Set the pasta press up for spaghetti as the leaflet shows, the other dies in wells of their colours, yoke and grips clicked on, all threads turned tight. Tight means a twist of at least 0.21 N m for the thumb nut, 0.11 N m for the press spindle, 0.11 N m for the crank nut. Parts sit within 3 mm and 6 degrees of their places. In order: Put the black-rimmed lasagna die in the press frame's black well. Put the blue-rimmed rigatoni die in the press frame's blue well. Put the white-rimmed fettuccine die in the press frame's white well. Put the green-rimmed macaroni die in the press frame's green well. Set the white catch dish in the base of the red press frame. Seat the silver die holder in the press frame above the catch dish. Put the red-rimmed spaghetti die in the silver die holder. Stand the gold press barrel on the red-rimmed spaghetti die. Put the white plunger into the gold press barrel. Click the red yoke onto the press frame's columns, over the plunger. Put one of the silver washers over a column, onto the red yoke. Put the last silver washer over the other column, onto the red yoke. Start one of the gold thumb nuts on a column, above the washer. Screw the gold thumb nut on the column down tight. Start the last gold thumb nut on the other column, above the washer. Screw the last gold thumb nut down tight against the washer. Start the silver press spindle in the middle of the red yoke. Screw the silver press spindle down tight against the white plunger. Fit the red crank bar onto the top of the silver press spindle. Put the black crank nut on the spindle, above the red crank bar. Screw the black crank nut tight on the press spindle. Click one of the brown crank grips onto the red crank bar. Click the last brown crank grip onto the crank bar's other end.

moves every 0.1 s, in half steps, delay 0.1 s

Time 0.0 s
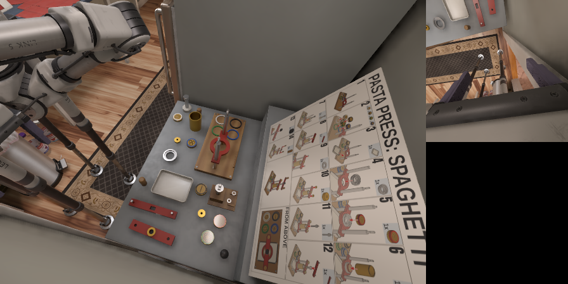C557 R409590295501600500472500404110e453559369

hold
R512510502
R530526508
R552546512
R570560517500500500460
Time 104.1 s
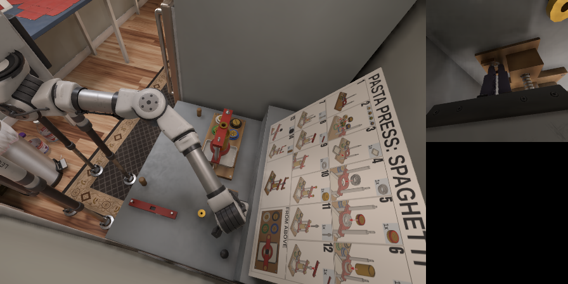C557 R526678304513588545404500528006e465601345

hold
R502504500
R504504500
R506504500
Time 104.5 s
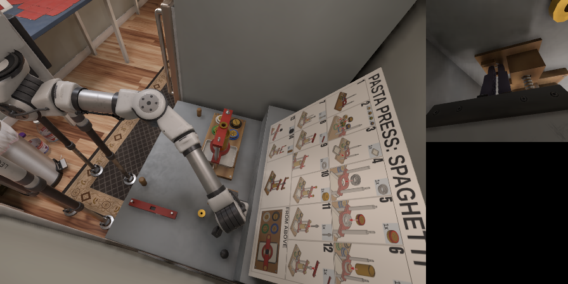C557 R527679304513588545404500528006e465601345

R508504500
R506504498
R504504498
hold
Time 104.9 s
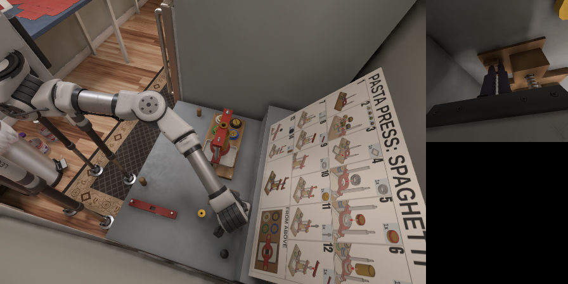C557 R528679304513588545404500528006e465602344

R502502500
R502498500
R502494500500500500515
R500492500
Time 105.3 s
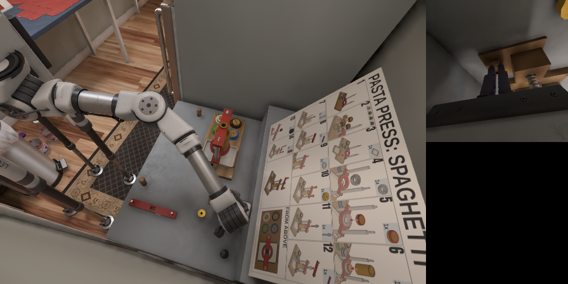C557 R528679304513588545404500528006e465602343

hold
hold
hold
hold
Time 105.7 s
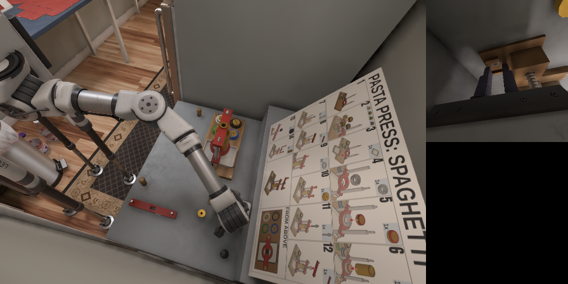C557 R528678304513588545404500528021e465601344

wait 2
R500504500
R502506502
R502508502
R500506502
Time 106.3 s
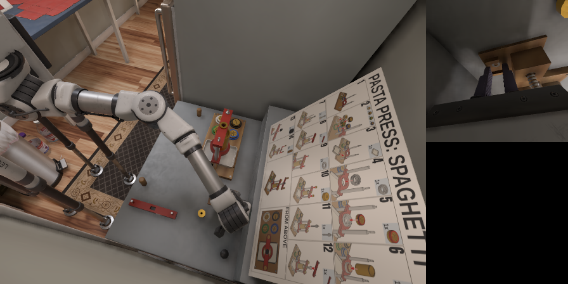C557 R529678304513588545404500528021e465601344

hold
hold
hold
R500502500
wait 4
R500502500500500500491
hold
hold
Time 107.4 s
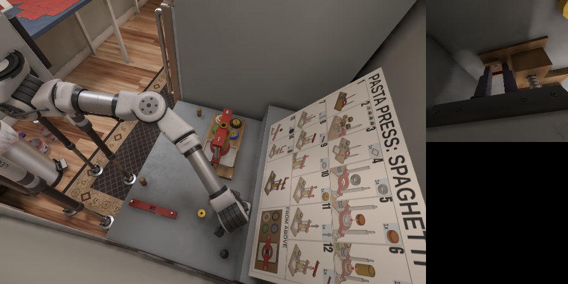C557 R529679304513588545404500528021e465602344

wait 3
R500502500500500500497
hold
hold
R500480500
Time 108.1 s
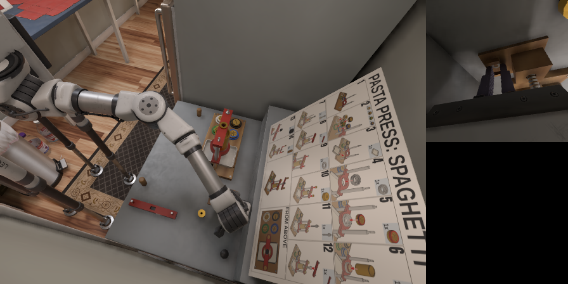C557 R529679304514588545404500528014e465602344

R500456500
R500428502
R496408506500502502500
R494392514500504502500
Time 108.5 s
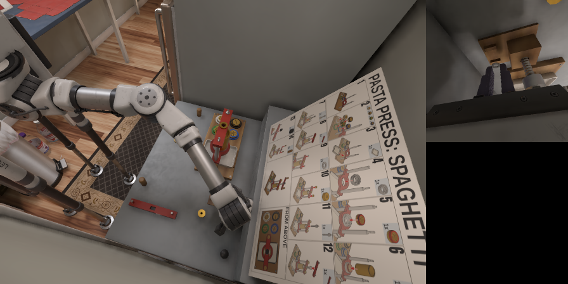C557 R528668305514588545404500528014e465597345

R488386524500504500500
R482388534500506500500
R476392544500506502500
R467398554500506502500
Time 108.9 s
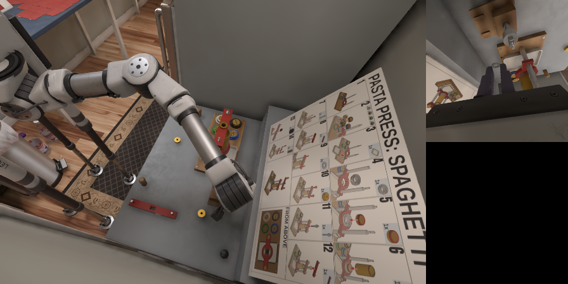C557 R525643311516588544406500533014e463582354

R461406562500506502500
R459418570500506502500
R459430572
R463448562500502500500
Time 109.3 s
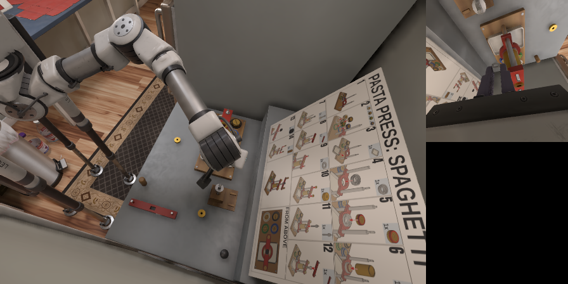C557 R516624324518588543407500538014e456567371

R472466546
R486484524500500502500
hold
hold
